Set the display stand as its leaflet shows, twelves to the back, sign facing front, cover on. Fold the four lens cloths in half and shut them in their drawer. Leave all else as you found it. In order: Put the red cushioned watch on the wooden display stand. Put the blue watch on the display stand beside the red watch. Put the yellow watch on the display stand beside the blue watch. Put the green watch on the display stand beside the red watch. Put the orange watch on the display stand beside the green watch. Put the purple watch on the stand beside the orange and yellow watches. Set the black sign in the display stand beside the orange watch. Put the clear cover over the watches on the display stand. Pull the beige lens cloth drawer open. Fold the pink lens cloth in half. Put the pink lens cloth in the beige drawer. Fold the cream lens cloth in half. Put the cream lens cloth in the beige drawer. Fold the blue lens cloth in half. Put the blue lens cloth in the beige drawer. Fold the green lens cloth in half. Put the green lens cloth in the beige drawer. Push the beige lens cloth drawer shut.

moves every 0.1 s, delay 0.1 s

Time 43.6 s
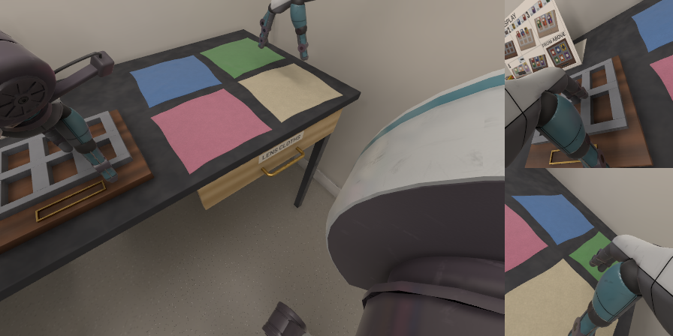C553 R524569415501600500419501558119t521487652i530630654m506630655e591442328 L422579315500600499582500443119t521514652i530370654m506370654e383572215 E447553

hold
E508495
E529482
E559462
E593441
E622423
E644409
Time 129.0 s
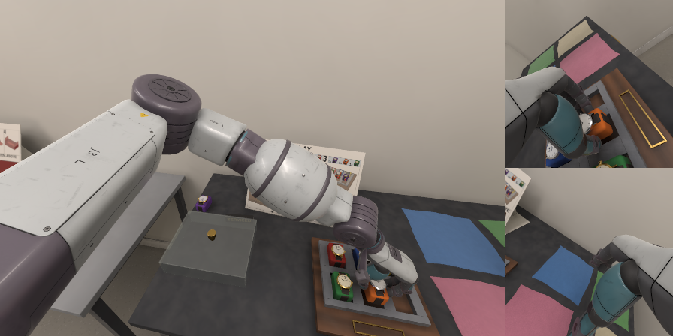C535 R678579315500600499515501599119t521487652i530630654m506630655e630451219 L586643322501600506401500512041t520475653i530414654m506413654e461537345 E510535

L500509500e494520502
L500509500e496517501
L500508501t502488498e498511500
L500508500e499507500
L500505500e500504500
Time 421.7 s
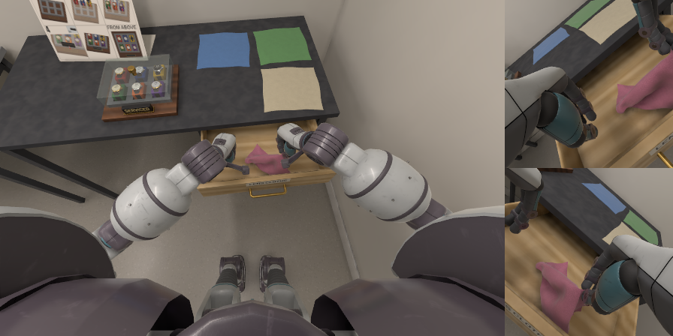C566 R533665340500600500464500593000t521550651i529568653m506566653e638627253 L482670334500600500494500400009t521457653i530427654m506427655e392642237 E500566

R507500504500498501500 L504505505500502500500t500501500i500499500m500499500
R506500504 L504505505500502500500t500504500i500496500m500496500
R507500504500498500500 L505504505500503500500t500502500i500499500m500499500
R505500502 L504504505500503500500t500505500i500496500m500496500
R503500501 L504504505t500501500i500499500m500499500
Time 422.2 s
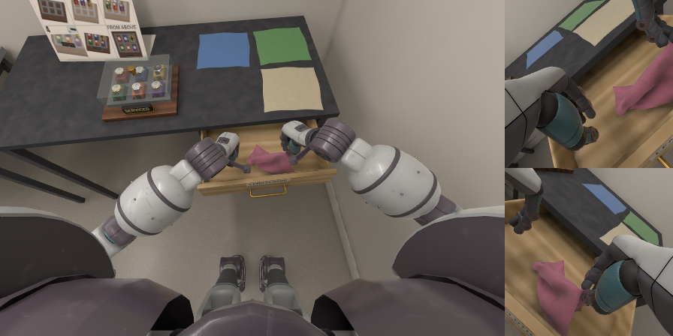C566 R537665342500600500461500592000t521550651i529568653m506566653e641624253 L484672336500600500489500401017t521460653i530424654m506423655e392642240 E500566

L504505504500502500500t500504500i500496500m500496500
L505505504500503500500t500501500i500499500m500499500
L503504504t500505500i500496500m500496500
L502502503t500507500i500493500m500493500
Lt500510500i500490500m500490500
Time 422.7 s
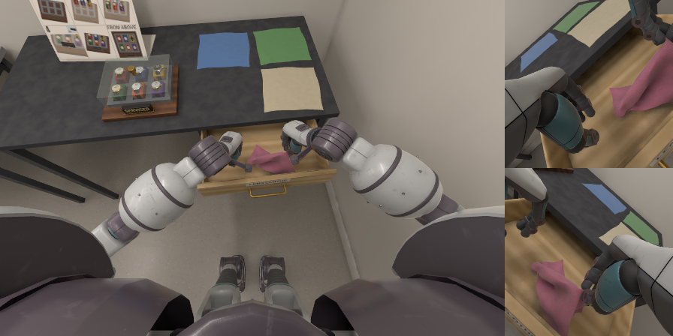C566 R537665342500600500460500592000t521550651i529568653m506566653e642623253 L486675338499600499486499401026t521465653i530419654m506419655e393642242 E500566

Lt500510500i500489500m500490500
Li500493500m500493500
hold
hold
L502502502500501497500
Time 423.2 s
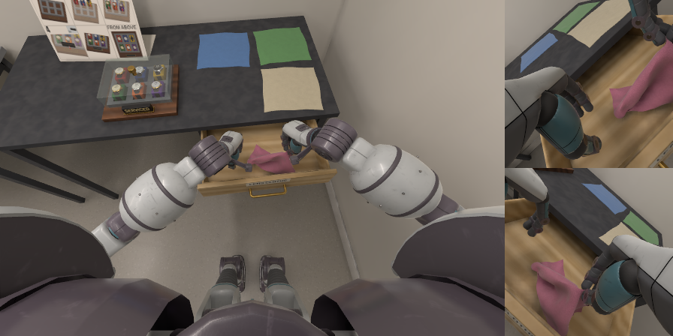C566 R537665342500600500461500592000t521550651i529568653m506566653e642623253 L486675339500600500486500401049t521476653i530407654m506407655e393643242 E500566

L504505503500501495500t501501500
L507509505499500491500t501502500i500499500m500499500
L511512507498500488500
L512513508497500486500t500502500i500498500m500498500e498499496
L512513509497500486500e498499496
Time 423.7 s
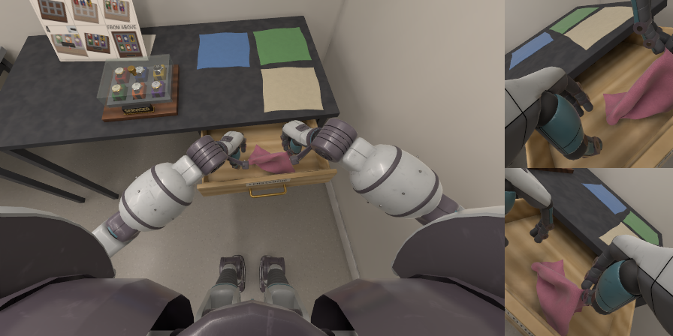C566 R537665342500600500461500592000t521550651i529568653m506566653e642623253 L490679341514599498485500401052t522478653i530406654m506406655e393643241 E500566

L511514509498500485500t500502500i500498500m500498500e499500495
L512515508498500485500e500501494
L512515508498499486500t500503500i500498500m500498500e501501496
L512512509498499486500t500501500m500499500e502501498
L509511506498500489500t500502500i500498500m500498500
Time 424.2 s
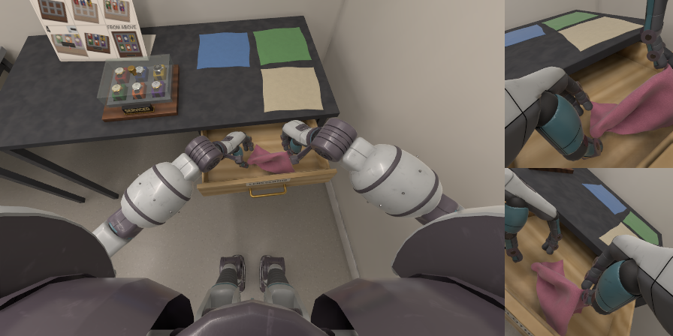C566 R537665343500600500461500592000t521550651i529568653m506566653e642623254 L498685346538592494485500401057t521481653i530403654m506403655e393643240 E500566

L506508504499500492500m500499500
hold
R500500500 L501502500
hold
hold
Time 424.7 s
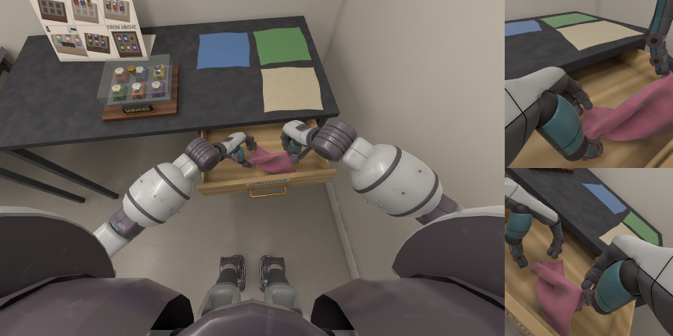C566 R537665342500600500461500592000t521550651i529568653m506566653e642623253 L500688347546588493485500401060t521482653i530402654m506402655e394643239 E500566

hold
hold
hold
L504507499t500498500i500502500m500502500
L507513499t500496500
L509516498t500498500i500501500
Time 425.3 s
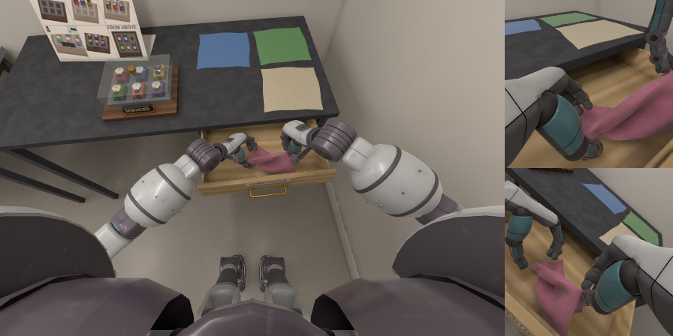C566 R537666342500600500461500592000t521550651i529568653m506566653e642623253 L501690347546588493485500401058t521481653i530403654m506403655e395643239 E500566

L508514499t500496500i500503500m500504500
L507513499t500498500i500501500m500501500
L505510499t500492499i500505499m500503499
Lt500499500i500502500m500502500
Lt500498500i500502500m500502500
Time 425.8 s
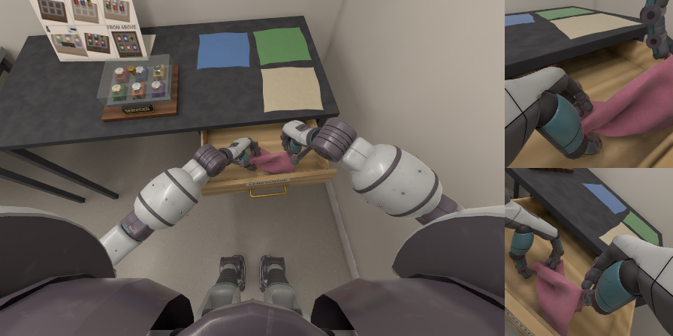C566 R537666342500600500461500592000t521550651i529568653m506566653e642623253 L504696347546588493485500401047t522475653i530407654m506407654e399646238 E500566

Lt500492499i500506500m500504500
Lt500498500i500502500m500502500
Lt500501500i500499500
Lt500497500i500502500m500502500
Lt500501500i500501500m500501500
Lt500498500i500504500m500504500
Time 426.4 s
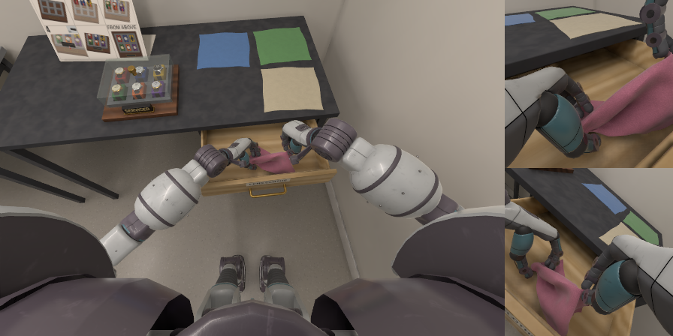C566 R537666342500600500461500592000t521550651i529568653m506566653e642623253 L504696347546588493485500401042t521472653i530410654m506410654e399646238 E500566

Lt500499500i500501500m500501500
Lt500492499i500504499m500502499
Lt500500501i500501500m500501500
Lt500499501i500503501m500504501
Lm500503501
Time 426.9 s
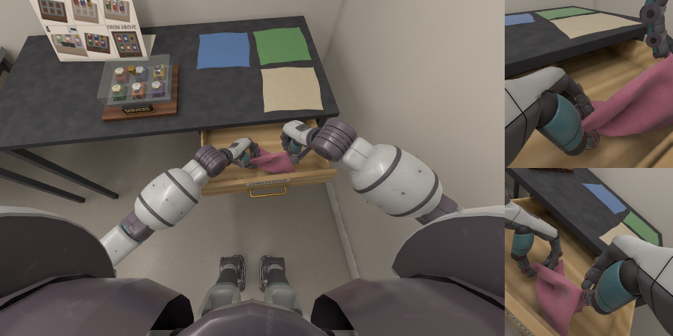C566 R537666342500600500461500592000t521550651i529568653m506566653e642623253 L504696347546588493485500401032t522467653i530414654m506413654e399646238 E500566

Lt500495499i500502500m500501500
Lt500499500m500501500
Li500501500
Lt500497499i500504499m500502499
Lt500499500i500501500m500502500
Lt500499500m500501500
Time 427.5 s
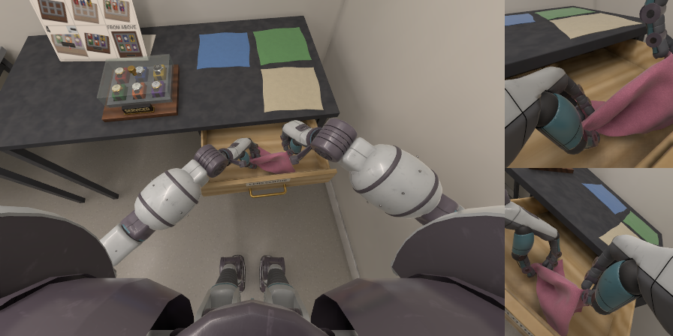C566 R537666342500600500461500592000t521550651i529568653m506566653e642623253 L504696347546588493485500401028t522466653i530418654m506417655e399646238 E500566

Lt500493498i500504499m500503499
Lt499500500i500500501m500501500
Lt500499500i500503500m500503500
Lt500500501i499500500m500501500
Lt500501501i500501500m500501500
Lt500501500i500501500
Lt501493498i500505499m500503499
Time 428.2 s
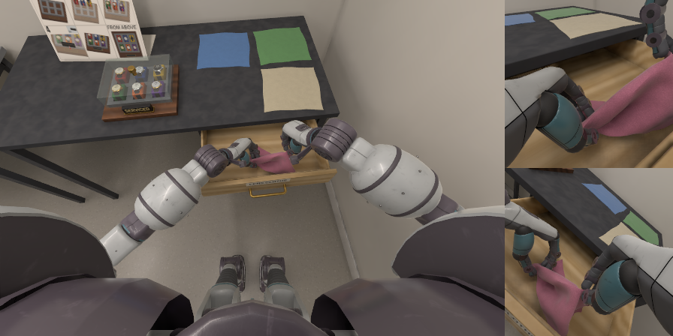C566 R537666342500600500461500592000t521550651i529568653m506566653e642623253 L504696347546588493485500401022t521463653i530421654m506421654e399646238 E500566

Lt500499500i500501500m500501500
hold
Lt500498500i500501500m500501500
Lt501489497i500507498m500504499
Lt502483495i500512497m500506498
Lt499503501i500499501m500501501
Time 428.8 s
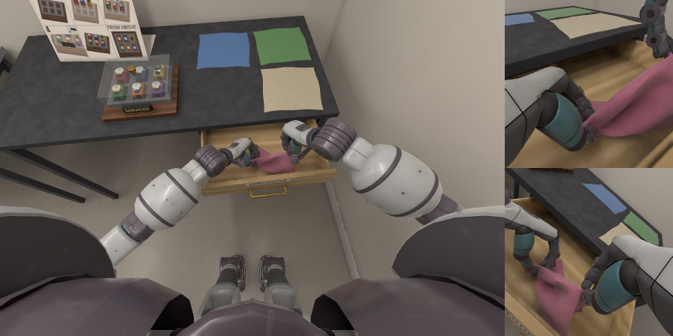C566 R537666342500600500461500592000t521550651i529568653m506566653e642623253 L504696347546588493485500401012t522457652i530425654m506423654e399646238 E500566

Lt499504502i500497501m500499501
Lt500497500i500502500m500501500
Lt501491498m500503499
Lt501487496i500508497m500505498
Lt501492497i500506498m500504499
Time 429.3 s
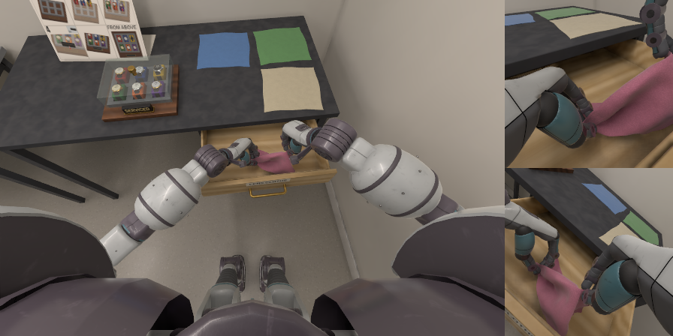C566 R537666342500600500461500592000t521550651i529568653m506566653e642623253 L504696347546588493485500401001t522450651i530430653m506427653e399646238 E500566

Lt501490497i500507498m500504499
Li500508497
Lt501489496m500504499
Li499509497
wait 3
Lm500503499
Lt501488496
Li500510497
hold
Lm500504499
R499500500 L499499499
R498499500 L496496498500500502500t501487495
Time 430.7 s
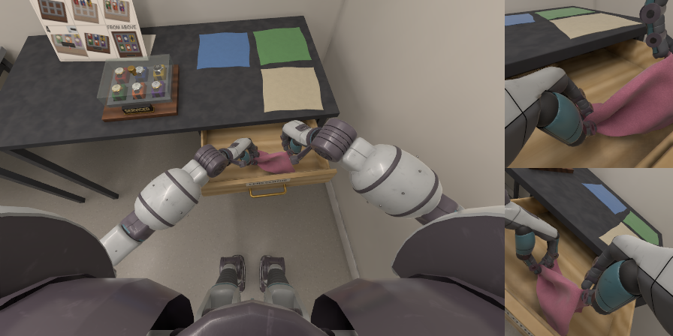C566 R537666342500600500461500592000t521550651i529568653m506566653e642623253 L504696347546588493485500401000t522449651i530430654m505431654e399646238 E500566

R497498500 L491492497500499504500i499510496m501504498
R495498500 L488488496501499505500
R494498499 L486485495501499506500
R494498499 L486484495501498507500
R494497499500501500500 L486484495500498507500
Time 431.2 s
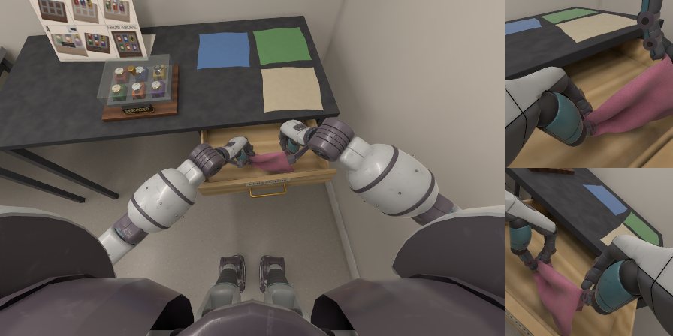C566 R535665342500600500461500592000t521550651i529568653m506566653e640625254 L499691345539592495487500401000t522449651i529430654m506431653e396645236 E500566

R494498500 L486484494500499507500
R494497500 L486483494501499507500
R494497500 L487483494501499507500
R494497499 L488483494500499507500
R494497499501501500500 L488482494500499507500
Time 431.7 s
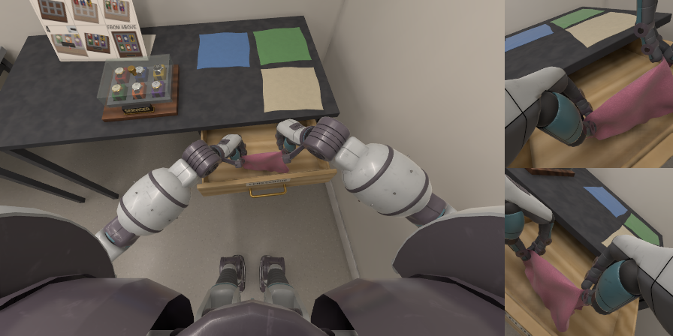C566 R532663342500600500461500592000t521550651i529568653m506566653e638627255 L491682341528596497490500401000t522449651i529430654m506431653e393643234 E500566

R494498500 L489481494501499507500
R494498500 L490481494501498507500
R494497500 L491481494500498507500e496497507
R493497499 L491482495500499507500
R494498499 L492481495500499507500
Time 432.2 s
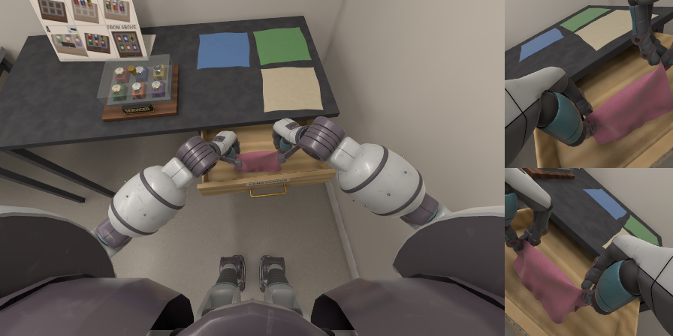C566 R528662342500600501462499593000t521550651i529568653m506566653e635629257 L485673338516599499493500400000t522449651i529430654m506431653e391642236 E500566

R494499499499501500500 L493482495500499507500
R494498500 L494481495501499507500
R494497500 L495483495501499507500
R495498499 L496484495500499507500
R496498499 L497488497500499505500
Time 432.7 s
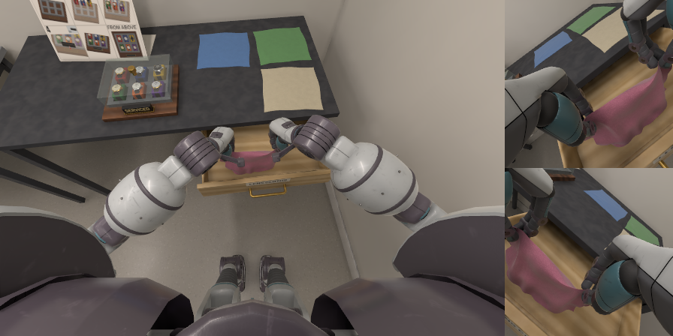C566 R525661341500600500463500593000t521550651i529568653m506566653e632631258 L481664336504600500495500400000t522449651i529430654m506431653e390641239 E500566

L498493499500499503500
L499497499
R499500500 L499499500500500501500
hold
L500500500
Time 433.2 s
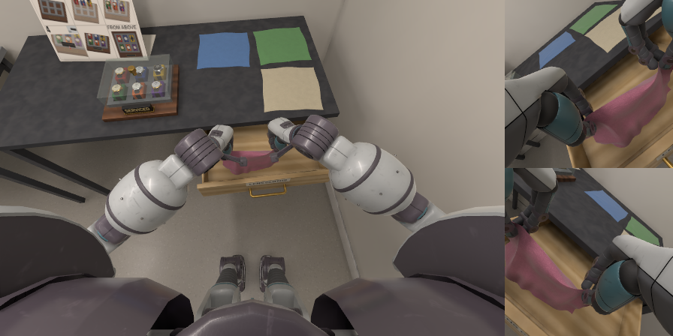C566 R524661341500600500463500593000t521550651i529568653m506566653e631632259 L480661335500600500496500400000t522449651i529430654m506431653e392642242 E500566

hold
hold
hold
hold
hold
R501500500 L498499500
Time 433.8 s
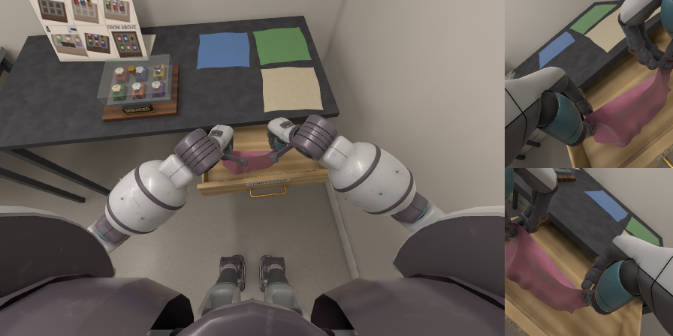C566 R524661341500600500463500593000t521550651i529568653m506566653e630632259 L480661335500600500496500400000t522449651i529430654m506431653e392642242 E500566

R502500500 L497499500
R502500500 L497499499
R502500501 L497499499
R502500501 L496498500
R503500501 L496498500
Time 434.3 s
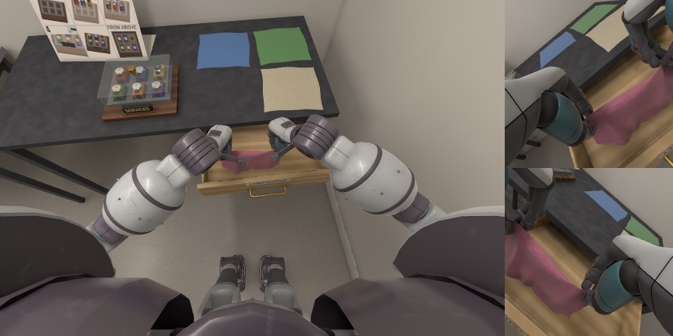C566 R525661341500600500463500593000t521550651i529568653m506566653e631631259 L479660335500600500496500400000t522449651i529430654m506431653e391641241 E500566

hold
Li500511496
hold
hold
hold
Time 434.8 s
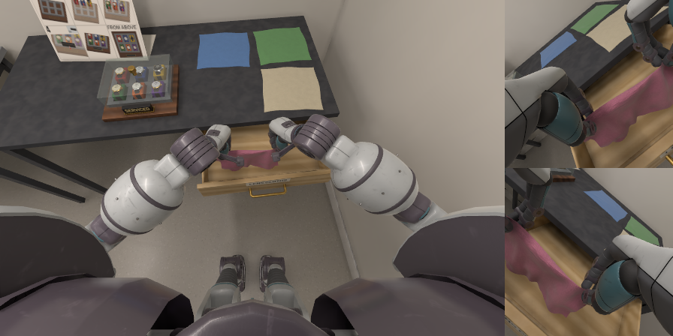C566 R525660341499600500463500593000t521550651i529568653m506567653e631631258 L479660335500600500496500400000t522449651i529430654m506431653e390641241 E500566

hold
hold
hold
hold
hold
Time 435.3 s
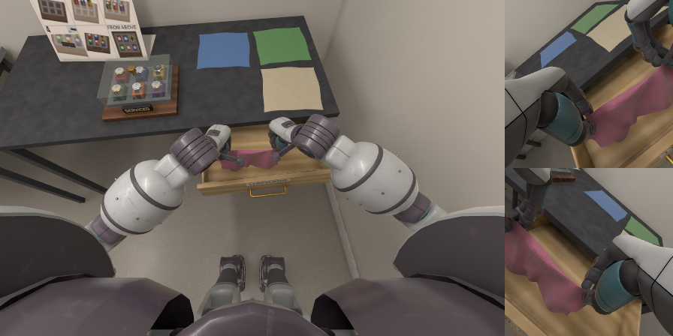C566 R525660341499600500463500593000t521550651i529568653m506567653e631631258 L479660335500600500496500400000t522449651i529430654m506431653e390641241 E500566

hold
hold
hold
hold
hold
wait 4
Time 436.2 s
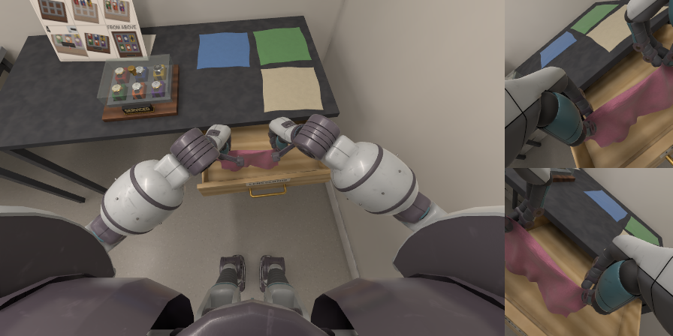C566 R525660341499600500463500593000t521550651i529568653m506567653e631631258 L479660335500600500496500400000t522449651i529430654m506431653e390641241 E500566

hold
hold
hold
hold
hold
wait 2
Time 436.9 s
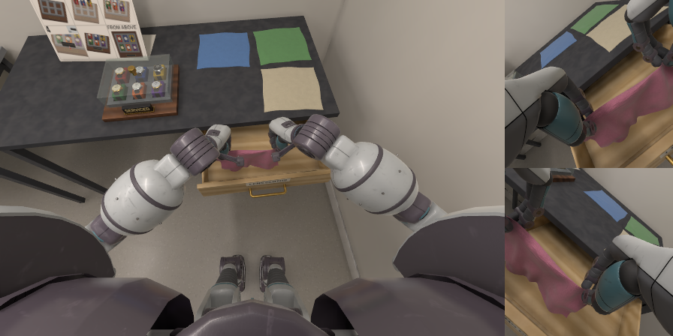C566 R525660341499600500463500593000t521550651i529568653m506567653e631631258 L479660335500600500496500400000t522449651i529430654m506431653e390641241 E500566

hold
hold
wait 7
R501501503501501500500 L499500503501500500500
R500501507503501500500 L498501508502500500500
R499502515505500501500 L497501516505500500500
